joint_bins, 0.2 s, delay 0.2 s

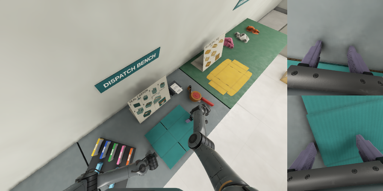R joints 27 5 37 42 35 -73 -107, 432 -449 29, -11 13 -98, -62 76 18, 94. L joints -2 10 -79 83 6 -68 23, 117 -66 13, 5 -6 -100, 77 64 0, 61. Torso joints 726. Base. Head 0 64. Camera 222 0 968, 44 0 -90, 0 -100 0

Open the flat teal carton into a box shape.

117 120 124 146 135 123 125 255 128 128 128 128 127 128 127 166 128 128 128 128 128 128
